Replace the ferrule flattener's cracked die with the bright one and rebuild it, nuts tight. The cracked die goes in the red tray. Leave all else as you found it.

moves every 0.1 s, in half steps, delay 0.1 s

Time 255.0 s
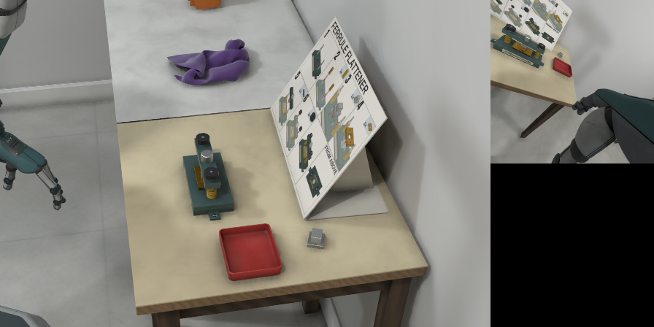C540 R395749513500600501593500464096t515488623i521606624m504606625e406618505

hold
B505500497
B517500490
B533499481
B546499474
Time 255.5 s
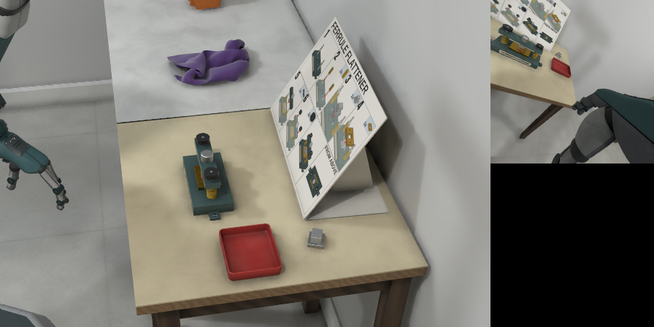C540 R398748513501600501593500463096t515488623i521606624m504606625e408618505

B552499472
B551499472
B544499474
B531499482
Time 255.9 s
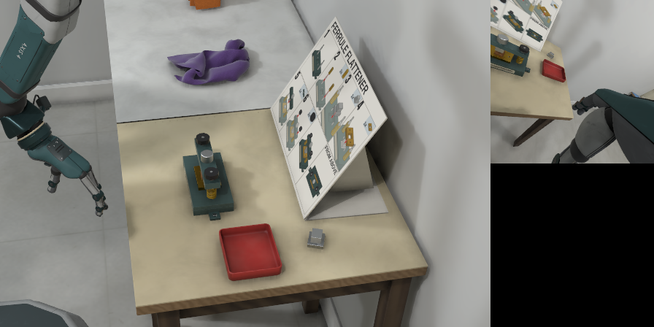C540 R418749510500600500589500455096t515488623i521606624m504606625e426618501

B514500492
hold
hold
hold
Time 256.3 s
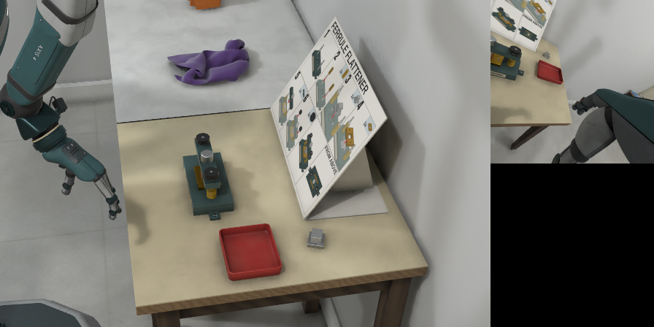C540 R423749509500600501588500453096t515488623i521606624m504606625e433618499

hold
hold
hold
hold
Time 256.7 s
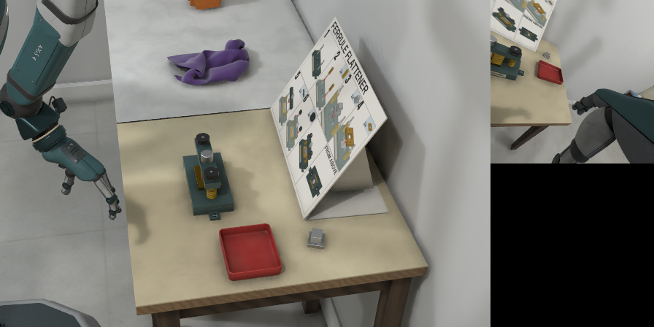C540 R423749509500600501588500453096t515488623i521606624m504606625e433618499

hold
R503502500
hold
hold
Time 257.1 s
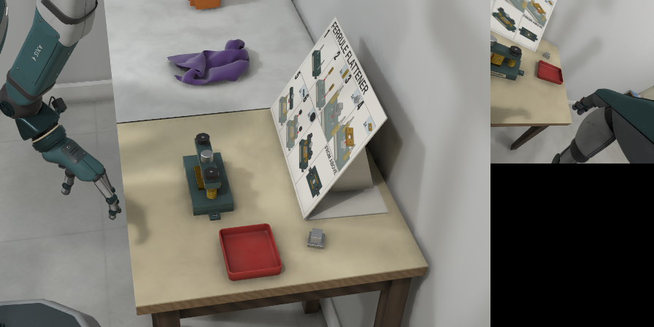C540 R423749509500600501588500453096t515488623i521606624m504606625e433618499

hold
hold
Rm500498500
Ri498500500m500481499
Ri496500500m500456485
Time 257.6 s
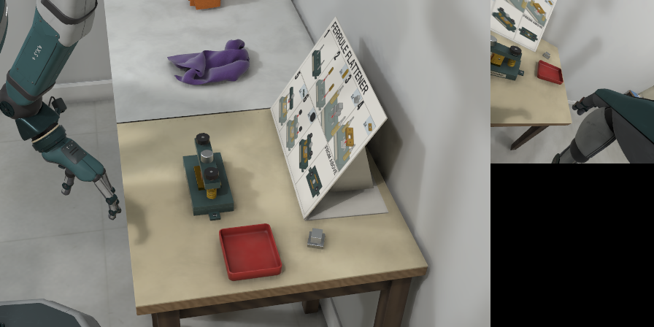C540 R423749509500600501588500453096t515488623i521606624m504606625e433618500

Ri495500500m501445462
Rm502460457
Ri498500500m502483470
hold
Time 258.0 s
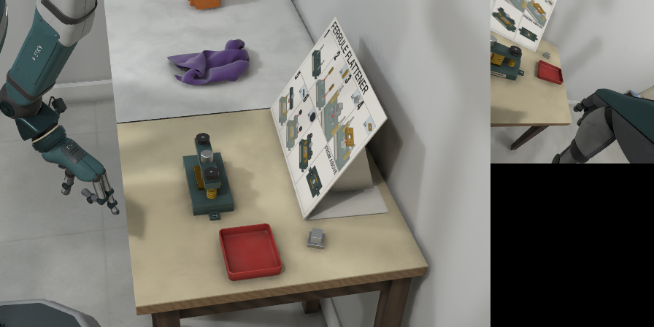C540 R423749509500600501588500453072t515488623i516604624m505545585e433618500

Rm500499494
Rt500501500i500499500m500500495
R512502508500494500500t500512501i500489501
R533504523500486500500t500513501i500487501
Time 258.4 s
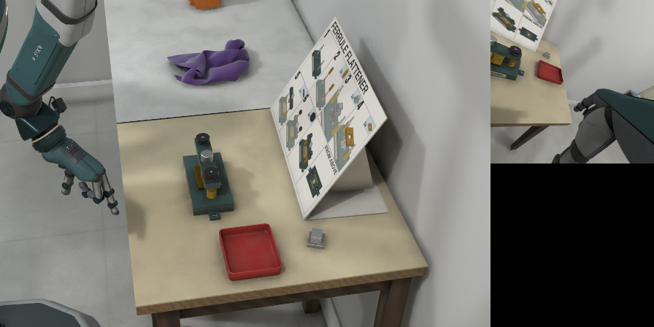C540 R423749509500600501589500454070t515489623i516604624m506544575e433618500

R556506540500478500500t500514501i500485501
R572506552500472500500t500513500i500486500
R582506561500470500500t500513500i500487500
R587508566500470500500t500502500i500499500
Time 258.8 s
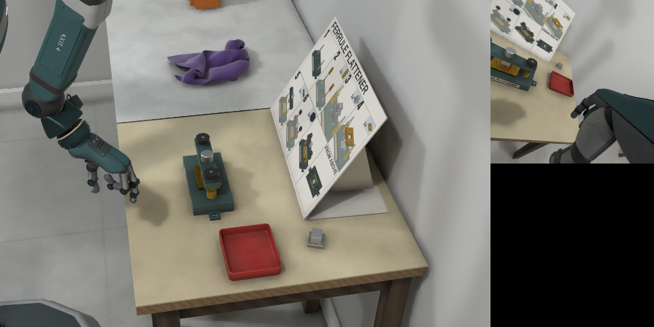C540 R436751518500600500595500470042t515507624i516584625m506544574e437616511

R589508566500472500500t501516499i501486499m500500498
R588508567500474500500t500504500i500496500m500500499
R588506567500478500500i499498500m500500501
R587506566501480499500t499498500m500500501
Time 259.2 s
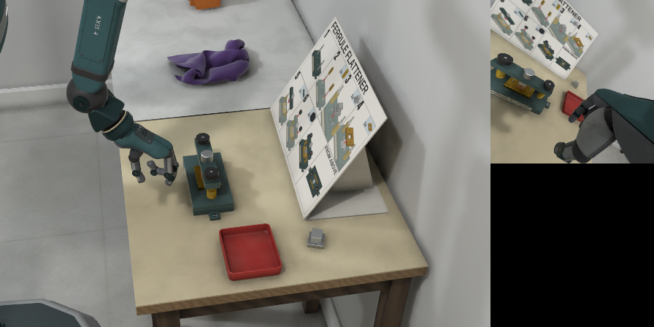C540 R455752531499600500599501490027t516517624i516575625m506544573e440613527

R585506564501482499500
R578506560500484500500
R568506553500486500500
R553504542501490499500
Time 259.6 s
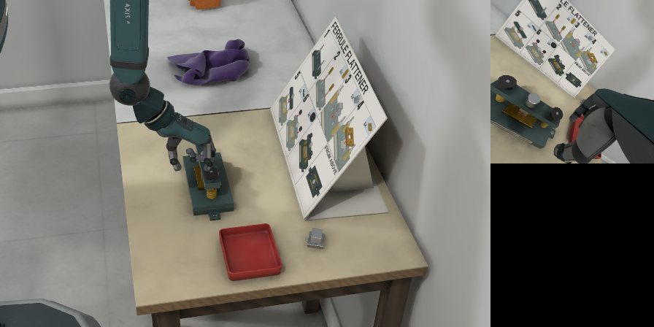C540 R472754543499600500600501502030t515516624i515577625m506544574e440613538

R535502527
R513500512500498500500
R502500504
hold
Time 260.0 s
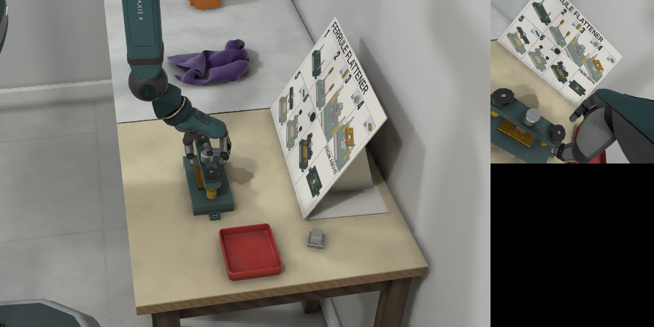C540 R479754548499600500600501506030t515516624i515577625m506544574e441614542

hold
R500512500
R503530500
R504540501501500499500
R504540501
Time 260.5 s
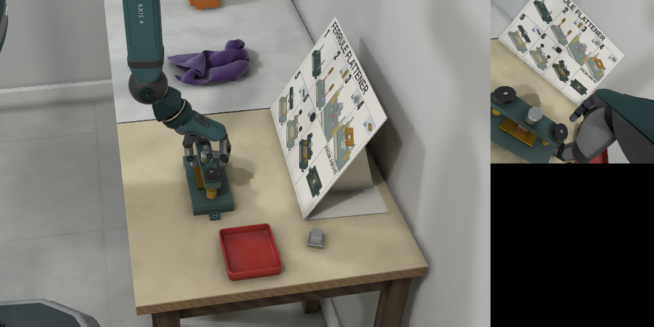C540 R479757548499600500600501506030t515516624i515577625m506544574e442617542

R501528501
R499512499
hold
hold
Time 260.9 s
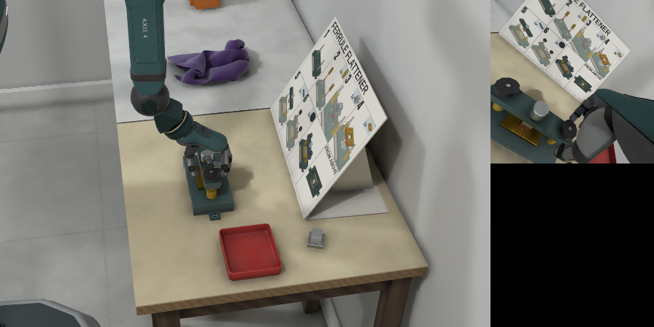C540 R479763548500600500600500506030t515516624i515577625m506544574e443623542

R497500500
R487498499
R475498501500498500500
R472498512500496500500
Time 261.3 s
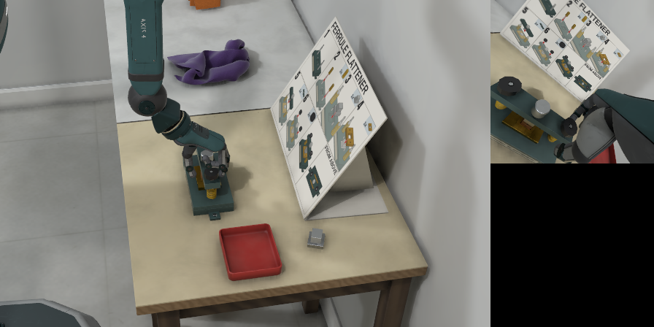C540 R478763548500600500600500506030t515516624i515577625m506544574e443623542

R471500522500494500500i501496500
R462500519500494500500i501491500
R451502506i501488499
R451502479500504503500i500485499
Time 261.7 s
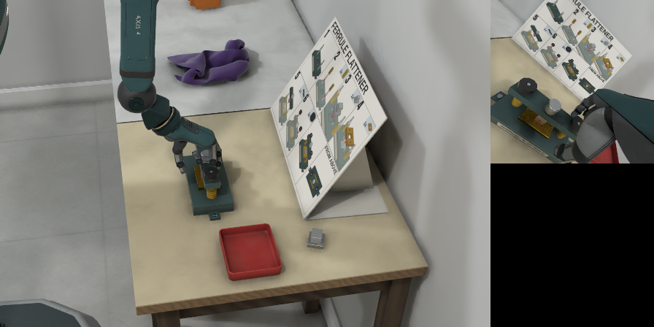C540 R472763552501600500600499510035t515516624i516587626m506544574e443622545

R463500454501512501500i499485499
R497498448500514500500
R527500457500512500500i499502500
R546500480i499505501
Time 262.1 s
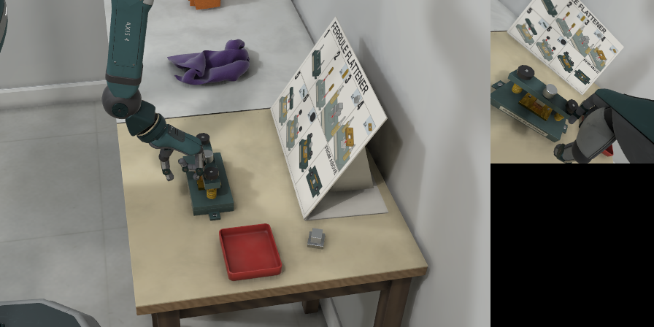C540 R467763544500600500600500503027t515516624i516571625m506544574e443622540

R550500503500498500500i499505501
R535500525500492500500i500503500
R514500538500490500500
R494500541500490500500
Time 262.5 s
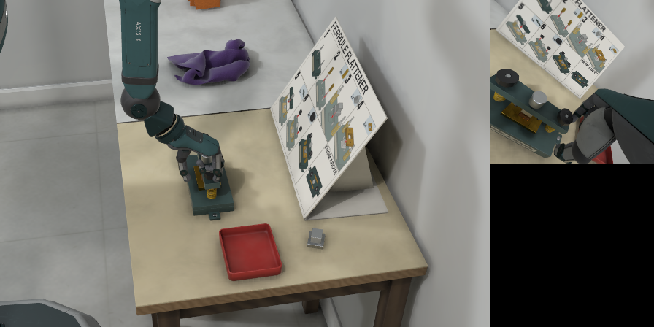C540 R476763545500600500600500504031t515516624i513579625m506544574e443622540

R478500540500490500500
R460500525i503492500
R449500507i502488500
R450500480500504503500i501485500
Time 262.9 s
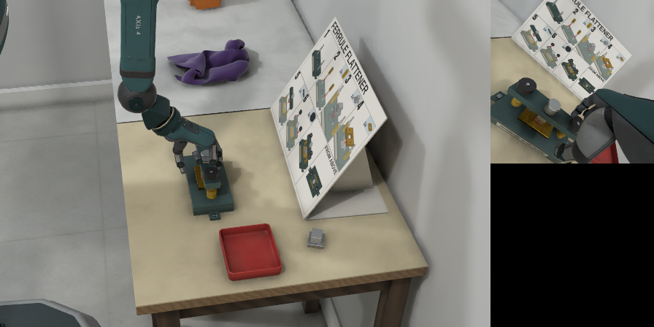C540 R472763552501600500600499509035t515516624i517588625m506544574e443622545

R463500457500510500500i499485499
R494500448500514500500i499492499
R523502456500512500500i498502500
R545500479i498505501
